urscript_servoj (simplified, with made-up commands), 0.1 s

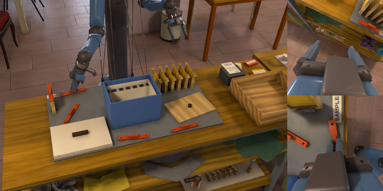R joints 37 18 84 -20 -89 57, 437 -587 42, -5 -40 -91, -99 11 0, 11. L joints 0 -28 142 0 -74 0, 392 216 142, 64 0 -77, 0 -100 0, 94. Torso joints 692. Base. Camera 1832 -1006 1200, -64 42 -65, 53 85 2
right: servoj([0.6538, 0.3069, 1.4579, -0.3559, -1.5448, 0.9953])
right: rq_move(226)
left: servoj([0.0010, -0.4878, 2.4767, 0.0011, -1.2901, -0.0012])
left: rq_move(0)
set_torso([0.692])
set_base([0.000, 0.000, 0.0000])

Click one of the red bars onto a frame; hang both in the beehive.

right: servoj([0.6364, 0.2998, 1.5537, -0.3545, -1.6228, 0.9569])
right: rq_move(255)
left: servoj([0.0030, -0.4882, 2.4766, 0.0027, -1.2897, -0.0030])
